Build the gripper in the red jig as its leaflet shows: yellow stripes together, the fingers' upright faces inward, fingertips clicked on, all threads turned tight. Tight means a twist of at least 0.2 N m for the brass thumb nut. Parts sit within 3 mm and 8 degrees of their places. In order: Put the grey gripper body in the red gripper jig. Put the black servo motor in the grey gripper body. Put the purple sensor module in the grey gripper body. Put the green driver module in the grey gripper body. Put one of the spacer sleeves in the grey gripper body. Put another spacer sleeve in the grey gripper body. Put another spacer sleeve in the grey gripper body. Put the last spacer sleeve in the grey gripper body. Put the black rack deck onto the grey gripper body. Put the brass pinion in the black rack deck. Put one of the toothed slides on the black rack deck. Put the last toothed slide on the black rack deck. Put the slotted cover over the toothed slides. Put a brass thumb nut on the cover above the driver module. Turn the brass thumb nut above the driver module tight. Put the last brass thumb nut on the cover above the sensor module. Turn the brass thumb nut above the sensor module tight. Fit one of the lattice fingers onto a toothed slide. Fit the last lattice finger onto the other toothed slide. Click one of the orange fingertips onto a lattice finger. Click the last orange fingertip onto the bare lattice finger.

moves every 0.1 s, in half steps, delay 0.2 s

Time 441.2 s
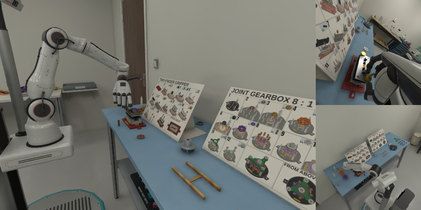C515 R449581508497600495520496402010t513543654i538586656m509563599r486559588l470557579e371476475

Rt506509498i495491497
Rt507506498i495493497
hold
Rt507504498i495494497
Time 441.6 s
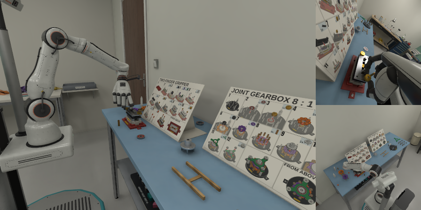C515 R448581507497600495520496402000t512550654i539580656m509563599r486559588l470557579e371476475

Rt508503498i494495497
Rt509503498i493495497
Rt510504498i493495497
Rt510505498i494495497
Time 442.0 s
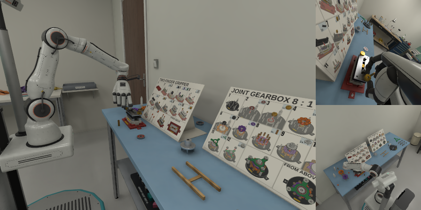C515 R448581507498600495520496402003t515548654i535581657m509563599r486559588l470557579e371476475

Rt510506497i495494497
Rt509507497i498494497
Rt505499500i498501500
Rt503496500i499504500
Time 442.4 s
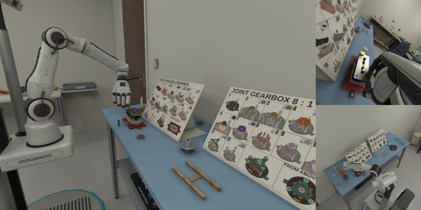C515 R448580508498600495520496402006t524545654i526582656m509563599r486559588l470557579e370475475

Rt502495500i499506500
Rt499497500i502504500
Rt492500500i508501500
Rt486503500i512497500
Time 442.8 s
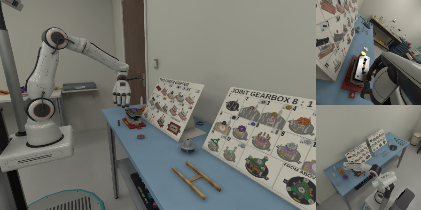C515 R449581508498600495520496402013t526540654i525587657m509563599r486559588l470557579e371476475

Rt485506500i513494500
Rt492506499i508494499
Rt500507499i501493499
Rt505509498i495491497
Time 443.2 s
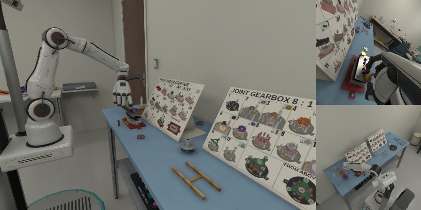C515 R449581507497600495520496402008t511544655i540584657m509563599r486559588l470557579e371476475

Rt506509498i494491497
Rt506505499i495493497
Rt507504499i496494497
Rt508504498i495495497
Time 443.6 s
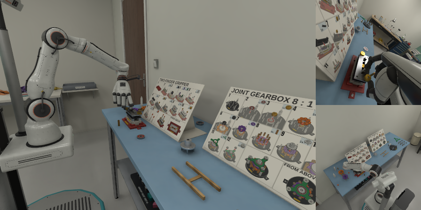C515 R448581507498600495520496402001t512550654i538580657m509563599r486559588l470557579e371476475

Rt509504498i494495497
Rt510504498i493495497
Rt511504497i494495496
Rt511505497i495494496
